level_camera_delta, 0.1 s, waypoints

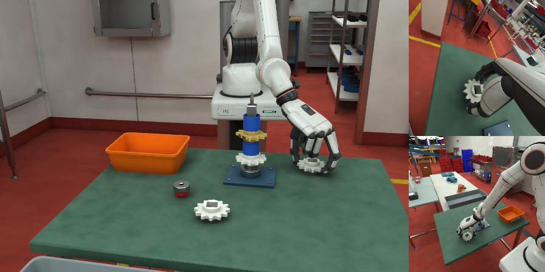R 306 491 1077, -1 100 1, 74 1 -67, 72, tips 21 19 177, 33 113 178, 9 113 178, -14 60 79, -31 59 72. Base. Camera 517, -1 35 94, 100 2 0

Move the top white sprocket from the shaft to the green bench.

R499504500500500500487t501503500i500499500m500499500r500500500l501500500 B500500500
